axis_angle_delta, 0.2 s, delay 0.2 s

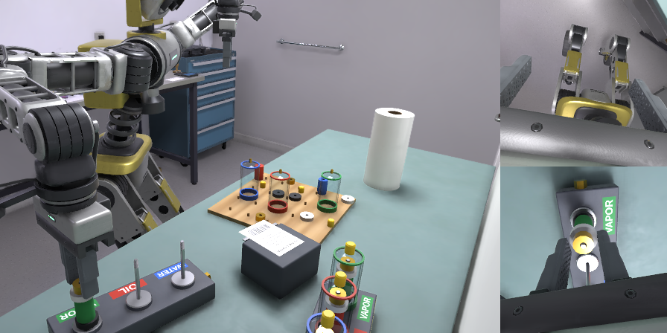R 103 -708 113, 0 0 -100, -75 66 0, 31. L 254 115 287, 0 0 -100, 0 -100 0, 110. Base. Camera 311 -1145 476, 2 92 -39, 100 0 5

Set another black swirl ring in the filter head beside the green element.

right position: 0.1 0.2 0.6; rotation: 0.02 -0.01 -1.00 0.4; gripper: 3.6
left position: 0.0 0.0 0.0
base: 0.0 0.0 0.0
